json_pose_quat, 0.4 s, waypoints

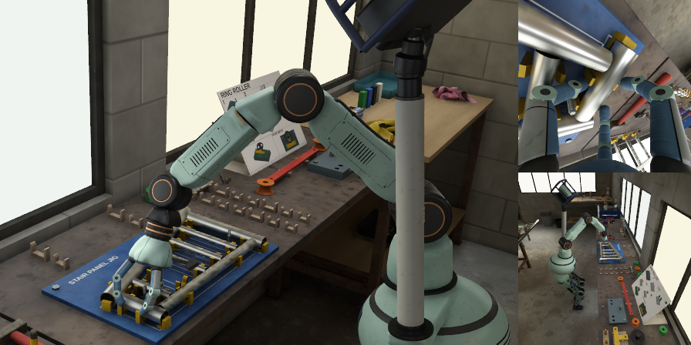R 432 401 866, -1 45 -89, -1 89 45, 53, tips 0 -35 146, 31 17 147, -29 17 146. Base. Camera -382 1378 1707, 45 -81 -38, -86 -51 7
{"arm": {"position": [0.432, 0.401, 0.866], "rotation": [0.004, 0.008, -0.973, -0.232], "gripper": 0.053, "thumb": [0.000, -0.035, 0.146], "index": [0.031, 0.017, 0.147], "middle": [-0.029, 0.017, 0.146]}, "base": [0.000, 0.000, 0.000]}

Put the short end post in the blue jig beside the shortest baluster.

{"arm": {"position": [0.440, 0.367, 0.910], "rotation": [-0.004, -0.023, -0.973, -0.231], "gripper": 0.042, "thumb": [0.000, -0.029, 0.147], "index": [0.024, 0.014, 0.147], "middle": [-0.025, 0.015, 0.146]}}
